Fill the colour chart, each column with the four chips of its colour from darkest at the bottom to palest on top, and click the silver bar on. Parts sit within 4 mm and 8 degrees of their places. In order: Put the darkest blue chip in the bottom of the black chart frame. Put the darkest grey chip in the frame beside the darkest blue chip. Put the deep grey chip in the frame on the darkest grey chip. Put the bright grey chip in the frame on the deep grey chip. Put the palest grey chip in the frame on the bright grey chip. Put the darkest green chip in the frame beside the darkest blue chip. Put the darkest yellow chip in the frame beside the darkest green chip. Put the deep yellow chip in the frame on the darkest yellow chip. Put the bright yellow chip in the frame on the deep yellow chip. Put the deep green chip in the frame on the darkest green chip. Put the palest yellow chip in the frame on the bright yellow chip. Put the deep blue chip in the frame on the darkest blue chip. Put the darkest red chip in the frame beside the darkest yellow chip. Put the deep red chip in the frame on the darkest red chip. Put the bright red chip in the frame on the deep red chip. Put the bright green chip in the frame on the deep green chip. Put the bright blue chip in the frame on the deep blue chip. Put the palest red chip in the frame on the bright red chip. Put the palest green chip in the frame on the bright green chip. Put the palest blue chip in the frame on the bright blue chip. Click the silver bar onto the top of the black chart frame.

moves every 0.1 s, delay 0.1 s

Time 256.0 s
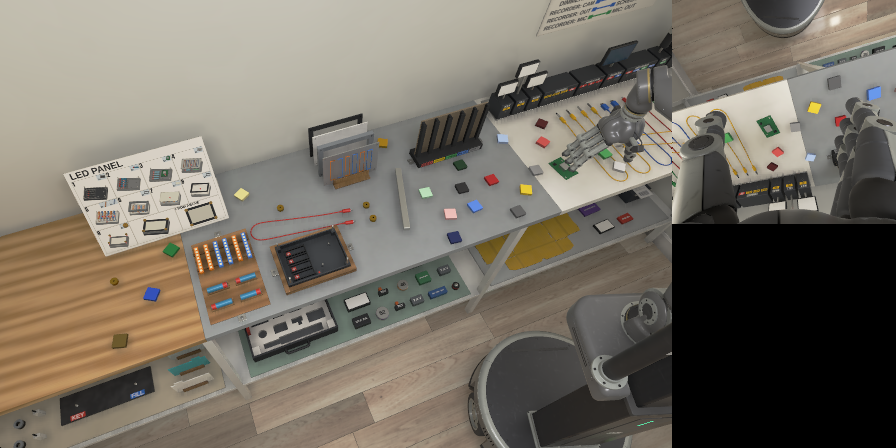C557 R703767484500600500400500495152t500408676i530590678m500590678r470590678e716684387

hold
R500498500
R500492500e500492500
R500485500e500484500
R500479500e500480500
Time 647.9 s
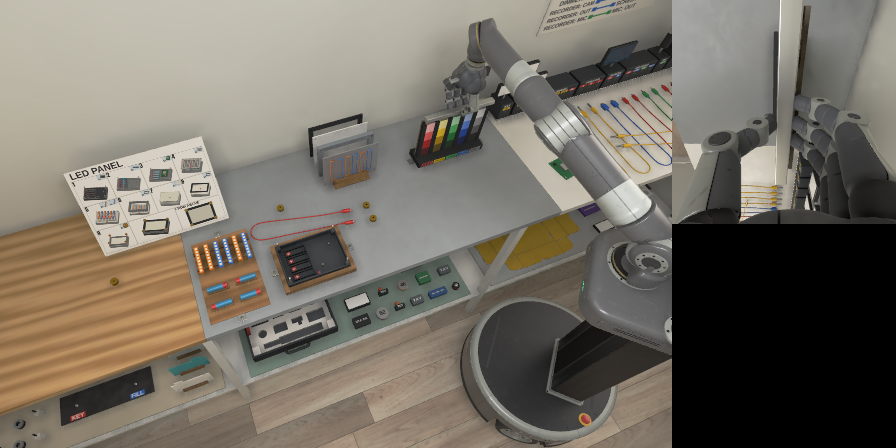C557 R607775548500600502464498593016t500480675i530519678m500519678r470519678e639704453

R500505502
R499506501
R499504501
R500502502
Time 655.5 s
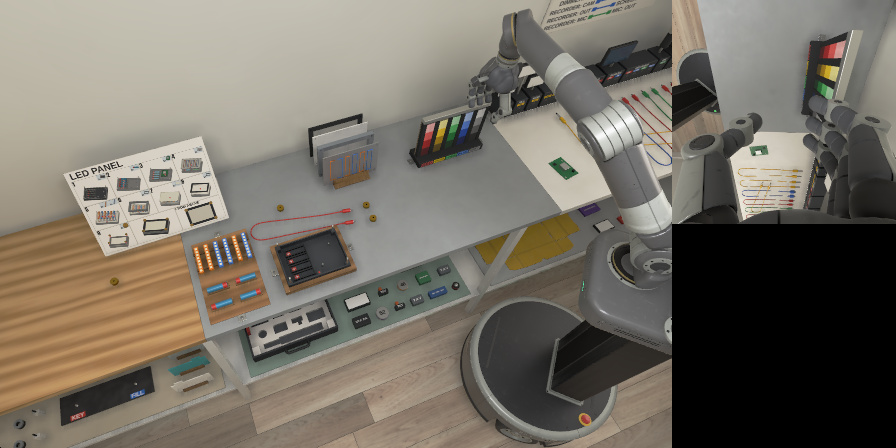C557 R619750519499600502464498593060t500458676i530541679m500541678r470541678e645676423

done
